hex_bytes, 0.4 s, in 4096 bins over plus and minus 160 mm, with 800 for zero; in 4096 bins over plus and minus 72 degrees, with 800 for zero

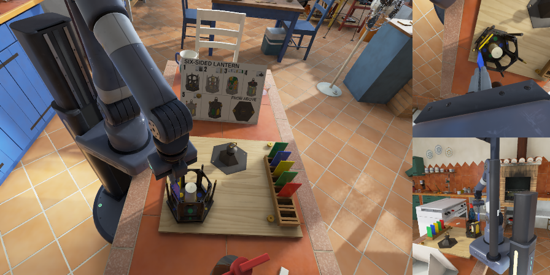R -47 502 279, 0 100 0, 84 0 54, 2. Base. Camera 748, 6 75 66, 100 -8 0

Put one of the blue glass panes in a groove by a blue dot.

8077F9AE0800800800FFE800800800
